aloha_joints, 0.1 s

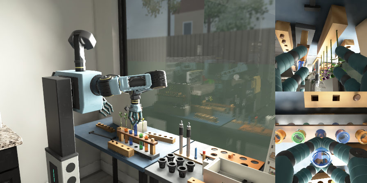R joints 103 50 -118 129 85 -71 -13, 355 -156 200, 0 0 -100, 0 100 0, 0, tips 19 -5 131, 19 7 131, -19 4 130, -19 -4 130. L joints 83 83 -109 126 -71 37 37, 383 179 201, 16 -65 -74, 97 24 0, 39, tips 19 28 131, 19 -28 131, -19 -27 131, -19 27 131. Torso joints 804. Base. Camera -636 -1184 673, 69 70 -18, 71 -71 -2
[1.449, 1.452, -1.895, 2.192, -1.247, 0.654, 0.649, 0.35, 0.019, 0.028, 0.131, 0.019, -0.028, 0.131, -0.019, -0.027, 0.131, -0.019, 0.027, 0.131, 1.798, 0.880, -2.060, 2.251, 1.487, -1.233, -0.226, 0.00, 0.019, -0.005, 0.131, 0.019, 0.007, 0.131, -0.019, 0.004, 0.130, -0.019, -0.004, 0.130, 0.804, 0.000, 0.000, 0.000]

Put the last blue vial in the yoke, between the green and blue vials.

[1.447, 1.450, -1.897, 2.189, -1.246, 0.651, 0.646, 0.35, 0.019, 0.027, 0.132, 0.019, -0.027, 0.131, -0.019, -0.027, 0.131, -0.019, 0.027, 0.131, 1.722, 0.859, -2.120, 2.209, 1.386, -1.146, -0.215, 0.00, 0.019, 0.004, 0.127, 0.019, -0.007, 0.125, -0.019, -0.006, 0.125, -0.019, 0.008, 0.125, 0.805, 0.000, 0.000, 0.000]
